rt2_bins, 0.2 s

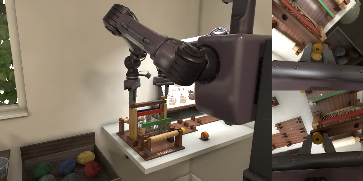R 534 -43 255, 0 0 -100, 19 98 0, 29. L 533 159 256, 0 0 -100, -62 79 0, 27. Base. Camera -376 645 537, 85 -48 -21, -49 -87 0

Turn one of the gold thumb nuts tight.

0 128 128 128 128 128 128 154 128 128 128 128 128 128 158 128 128 128
